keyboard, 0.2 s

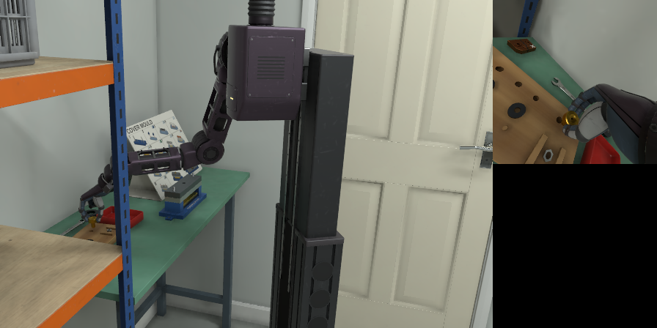R -451 600 1323, 0 100 0, -98 0 18, 22, tips 12 22 104, 20 56 105, 5 57 105, -8 35 48, -18 34 43. Base. Camera 663, 1 30 96, 100 -4 0

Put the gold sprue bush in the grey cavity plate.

> d20 r13 w24 e2 x15 thumb 0 4 -2 index 0 -2 -1 middle 0 -3 -1
